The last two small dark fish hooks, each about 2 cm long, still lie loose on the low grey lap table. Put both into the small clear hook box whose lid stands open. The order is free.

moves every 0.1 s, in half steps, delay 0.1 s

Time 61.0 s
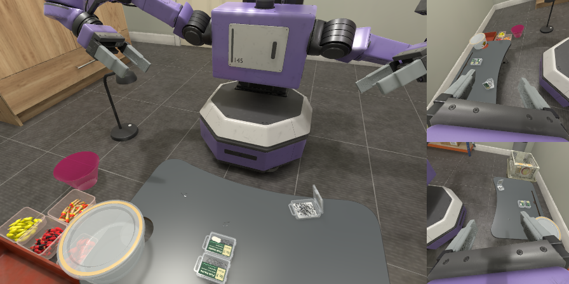C538 R454552388574557466478472406094e421518491 L583555367417554490517543589094e668568433

hold
R507514491504504505500
R515538474513510514500
R529566455523518523500
R540586440528526531460
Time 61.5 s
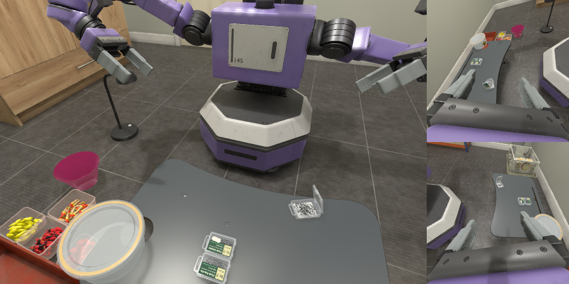C538 R455556385570562466476475406094e422516489 L583555367417554490517543589094e668568433

R547598430533530536460
R547602426533532538460
R546604424534532540468
R547606426534532540500e610476371
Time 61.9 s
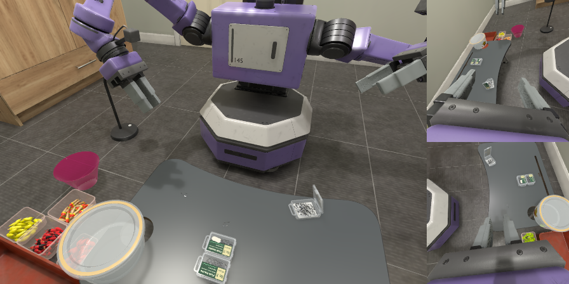C538 R463573373549582470464488408022e433506473 L583555367417554490517543589094e668568433

R546606428534530540500
R544606429533530538500
R545606431531530537500
R544604434531530537500
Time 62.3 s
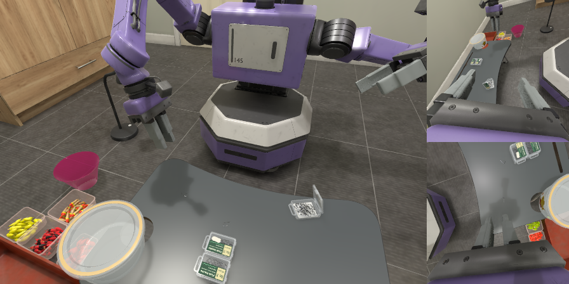C538 R471591361524596483449497414022e453504450 L583555367417554490517543589094e668568433

R538594445527526534500
R530578459522522527500
R520554474514516518500
R511532485507510510500
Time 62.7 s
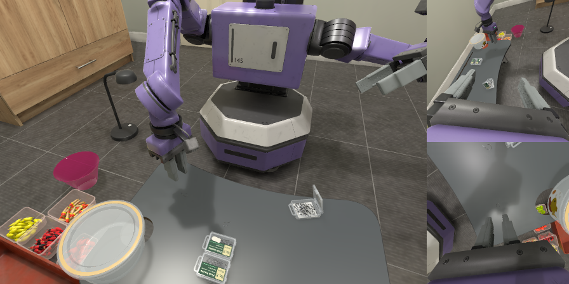C538 R477608351503600498436500423022e475520429 L583555367417554490517543589094e668568433

R504516494502504506500
hold
R500504500501500502500
hold
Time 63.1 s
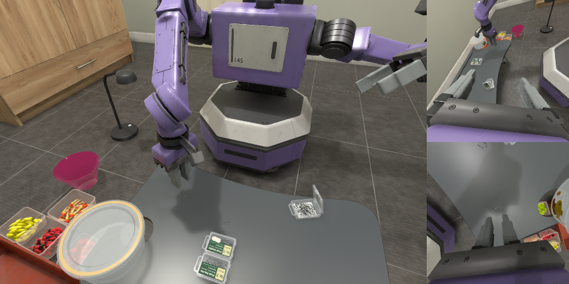C538 R478610350500600500435500424022e477523428 L583555367417554490517543589094e668568433

hold
hold
R505518496
R509538492
R509550492
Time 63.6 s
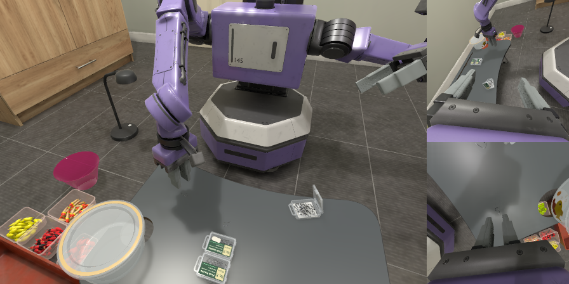C538 R478611350500600500435500424022e477523428 L583555367417554490517543589094e668568433

R508548492
R505536496
R501526497
R500520500
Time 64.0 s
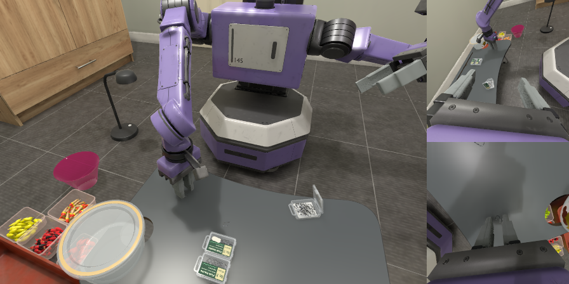C538 R480619349500600500435500424022e478529425 L583555367417554490517543589094e668568433

R500516500
hold
R500504500
hold
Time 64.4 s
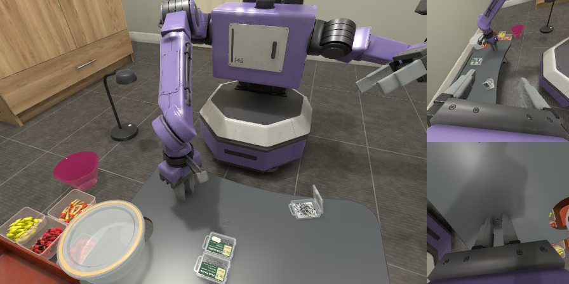C538 R480622349500600500435500424022e478531424 L583555367417554490517543589094e668568433

hold
R500506500500500500497
R500508500
R500510500500500500497
hold
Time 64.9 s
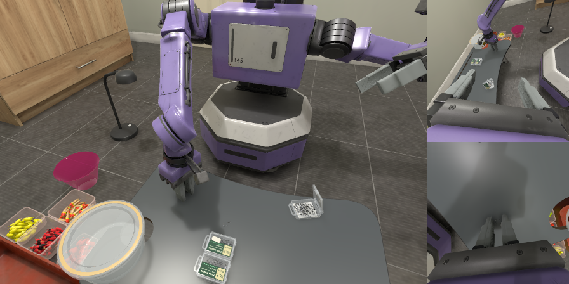C538 R480622349500600500435500424017e478531424 L583555367417554490517543589094e668568433

R498510501500500500497
hold
R497510499500500500497
hold
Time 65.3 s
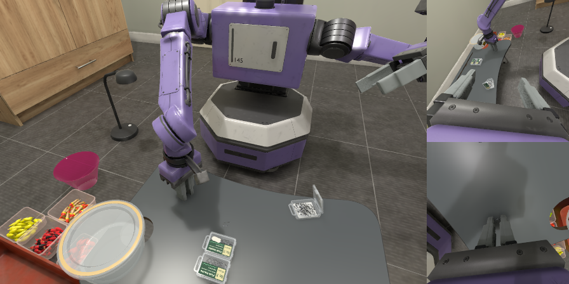C538 R480622349500600500435500424014e478531424 L583555367417554490517543589094e668568433

R500510500500500500497
hold
R500510500500500500497
hold
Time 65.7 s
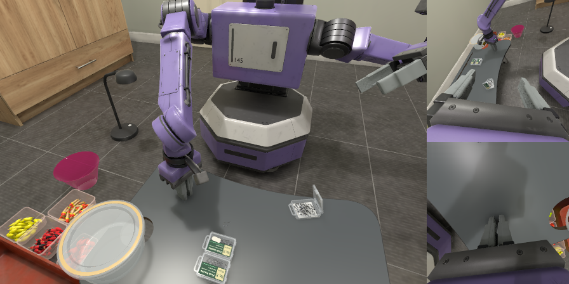C538 R480622349500600500435500424009e478531424 L583555367417554490517543589094e668568433

R498510501500500500497
hold
hold
R502482495497500497500
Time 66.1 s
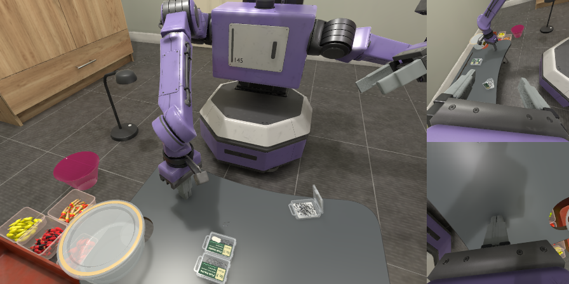C538 R480622349500600500435500424000e478531424 L583555367417554490517543589094e668568433

R511456491494498492500
R545434483485498480500e484454520
R581434481477496471500e484448524
R613450485472496464500e487448525
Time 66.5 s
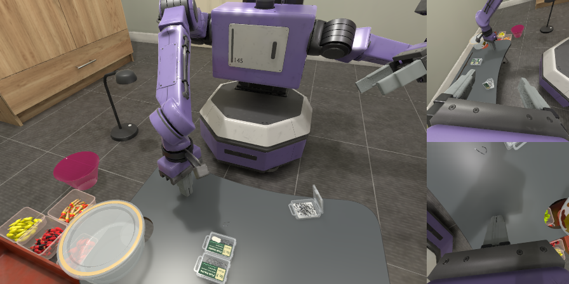C538 R482616347505600496435500424000e477527426 L583555367417554490517543589094e668568433

R627464492469496463500e489454524
R634476500470496460500
R634484504470494460500
R636490508470494460500
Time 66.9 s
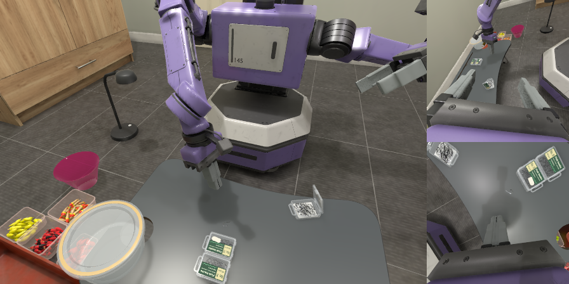C538 R503609345526594479437500422000e475519430 L583555367417554490517543589094e668568433

R636492508468496461500
R634496508468496461500
R629498506471496462500
R609502506475496467500
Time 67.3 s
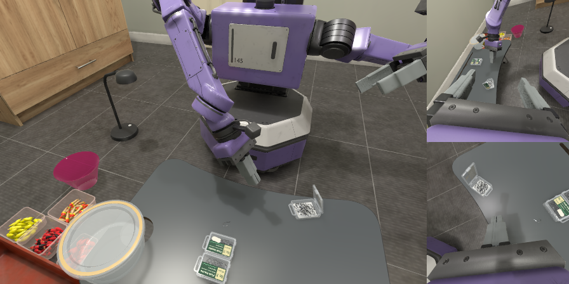C538 R527608347548580464440500420000e472519431 L583555367417554490517543589094e668568433

R583502502481496475500
R553502502487498484500
R528500499
R513500501498500494500
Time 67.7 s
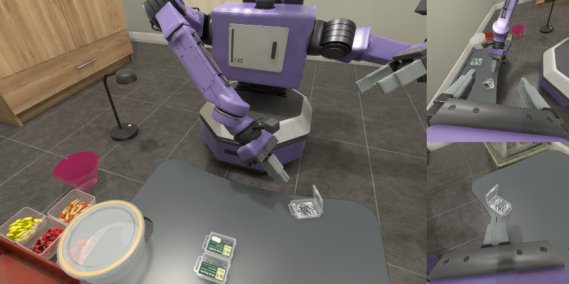C538 R544608347561566456442499419000e468527428 L583555367417554490517543589094e668568433

hold
R502502499499500498500
hold
hold
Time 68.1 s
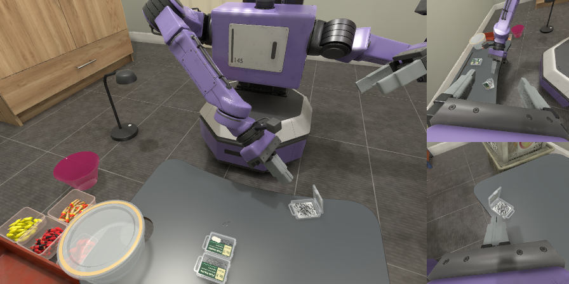C538 R545608347562565455441500419000e467527428 L583555367417554490517543589094e668568433

hold
R505502485
R511506469
R520514455
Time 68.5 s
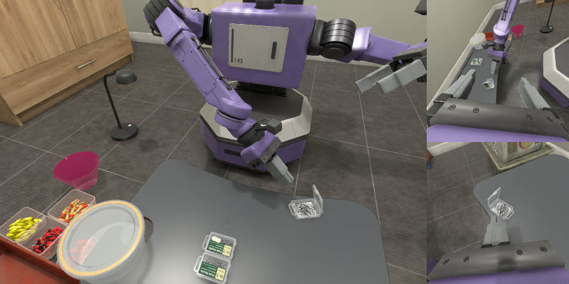C538 R546608346562564455441500419000e467528427 L583555367417554490517543589094e668568433

R524520449
R530526453
R532530463
R531530476
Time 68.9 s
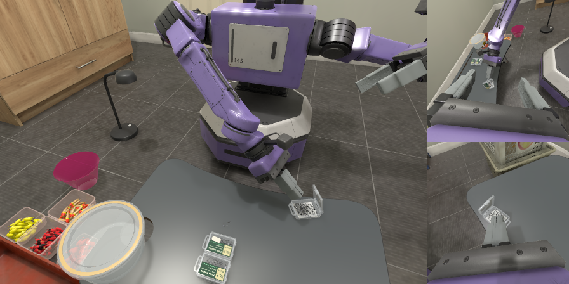C538 R550612337562564455442500419000e475535424 L583555367417554490517543589094e668568433

R527528486
R521522493
R516516496500500500510
R509508496500500500509
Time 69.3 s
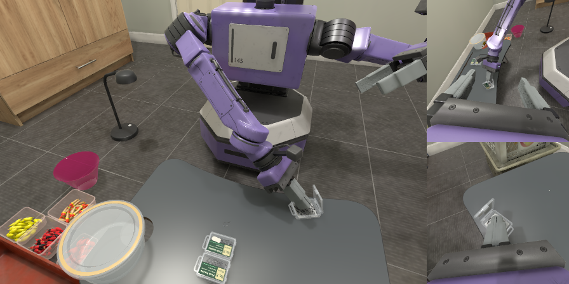C538 R555617335562564455442500419000e481541422 L583555367417554490517543589094e668568433

hold
hold
hold
hold
R476476506 L476516489503494492500
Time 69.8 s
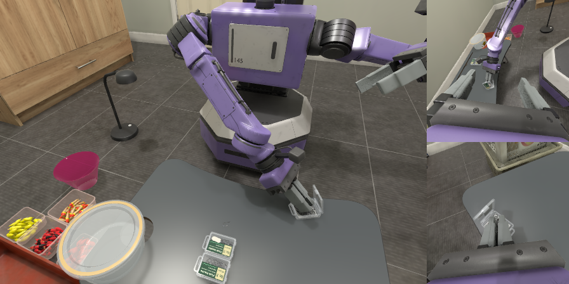C538 R556617335562565456442500419009e482542421 L583555367417554490517543589094e668568433

R453454511500502500500 L448534474508488483500
R421438523497514499500 L418552461512482473500
R400440536497528499531 L402560453515480468460
R385444547497538499500 L391566448517476464460
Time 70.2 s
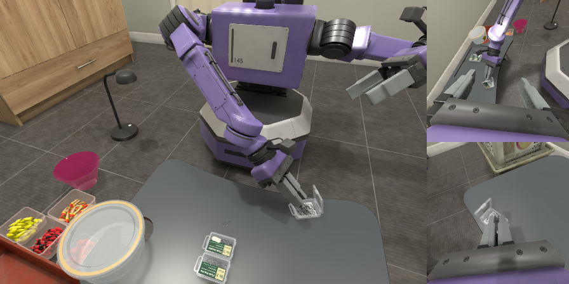C538 R549611336561564453440500420009e476535423 L576560363422562488516538591094e668562427

R377450552497540499500 L389568447517476463460
R373458554498542501500 L390570446517476463476
R374460556498542501500 L390570446515476463500
R374462556498542501500e456424575 L390570446515474463500
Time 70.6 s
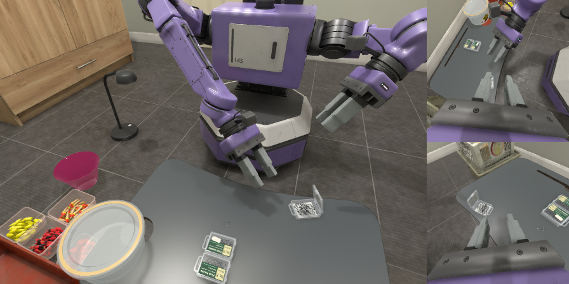C538 R528602345549563439423499437040e462518434 L557572354440579487510524597030e658543408

R374464556497542499500e463430577 L389570449516474465500e346404409
R372466556497542499500e468436579 L391572448516476465500e320400429
R373466558497544499500 L393572448514476466500e299408451
R373466558499544498500 L397572446513476464500e282434467
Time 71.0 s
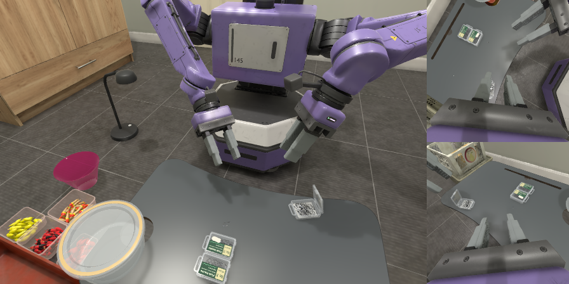C538 R503595356530561426408498461040e452504451 L535587343464593490498511599030e623521389

R373466558500544500500 L399572447513476464500e274474480
R372468556498544501500 L400576449513476464500e273518492
R372468556498544501500 L404576452514476466500e278560505
R372468556497544499500 L417566463511480474500e313578514
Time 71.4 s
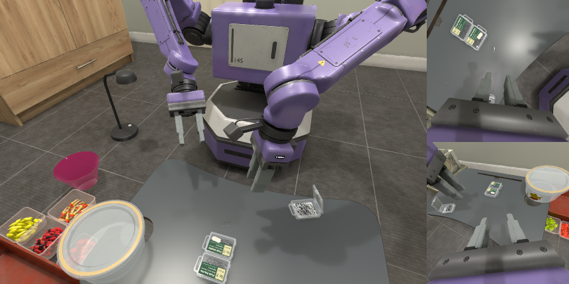C538 R483589365512560421401499484040e450497462 L520598335484599494487504599030e593519386

R370468557497544499500 L435554475507486480500e354586520
R371468559498544501500 L458534487503492488500e410566519
R374470558498542501500 L475518493e451542512
R396472546498536501500 L490506496e479516507
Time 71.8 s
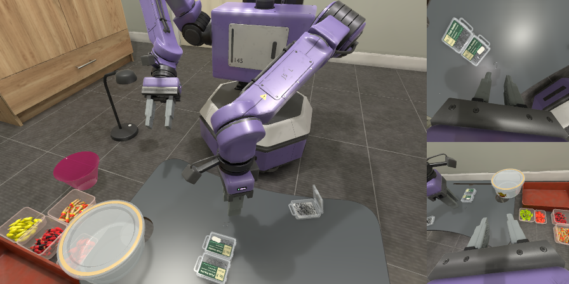C538 R461584375492559419400499510040e450492476 L508609330499600500477500597030e565533388

R418478537498528501500e494496546
R434480528498524501500e432534559 L497502499500500500500
R439484526498522501500e373582575
R440488528500520500500e349626584 L500502500
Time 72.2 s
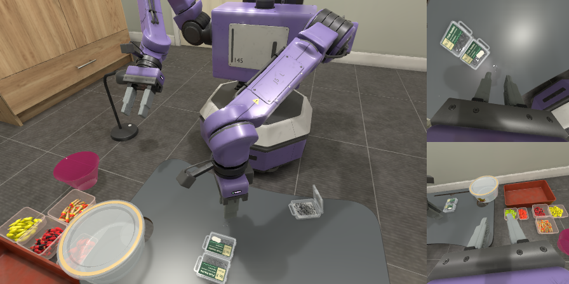C538 R445579382477557421404500528040e447491487 L507610329500600500477500597030e562535389

R438488528500520500500e364648579
R454492524500516500500e409620558
R473496514e456570529
Re486524508 L500500500
